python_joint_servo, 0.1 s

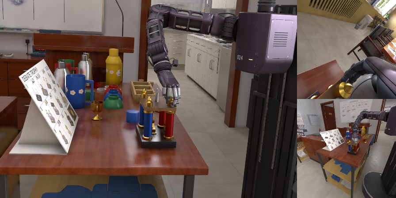R joints 102 39 -125 112 116 -30 -42, 414 -40 930, 0 0 -100, -3 100 0, 29, tips 13 19 104, 20 60 105, 5 60 105, -8 34 55, -18 33 49. Torso joints 683. Base. Camera 1051 1065 1245, -43 -87 -23, -90 43 5
arm.servo_j([1.787, 0.684, -2.177, 1.951, 2.021, -0.517, -0.726])
arm.gripper.move(0.029)
arm.move_thumb(0.013, 0.019, 0.104)
arm.move_index(0.020, 0.060, 0.105)
arm.move_middle(0.005, 0.060, 0.105)
arm.move_ring(-0.008, 0.034, 0.055)
arm.move_little(-0.018, 0.033, 0.049)
torso.move(0.683)
base.move(0.000, 0.000, 0.000)

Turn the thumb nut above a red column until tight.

arm.servo_j([1.675, 0.653, -2.011, 1.800, 2.209, -0.828, -1.189])
arm.move_thumb(0.014, 0.019, 0.104)
arm.move_little(-0.017, 0.033, 0.050)
torso.move(0.680)
